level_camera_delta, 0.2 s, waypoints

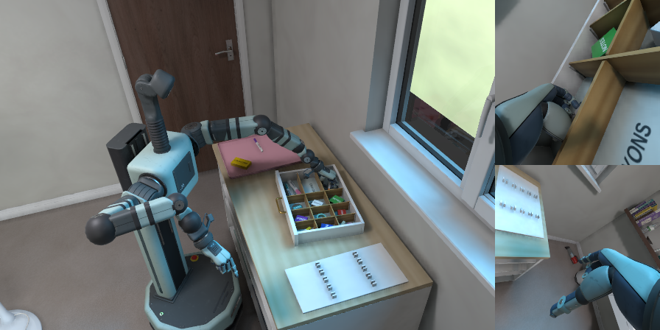R -167 1033 811, 1 100 0, 82 -1 -58, 61, tips 13 -11 103, 12 90 104, 5 37 62, -8 34 55. L 290 1278 1453, 9 100 -2, -96 9 27, 11, tips 15 -22 91, 16 -52 91, 6 -37 56, -8 -35 50. Base. Camera 2025, -5 60 79, 100 9 0

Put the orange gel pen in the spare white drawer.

R500500500500500500499t500500500i500500500m500500500r500501500 L501484500500500500501t500500501i500500500m500500501r500500500 B500500500
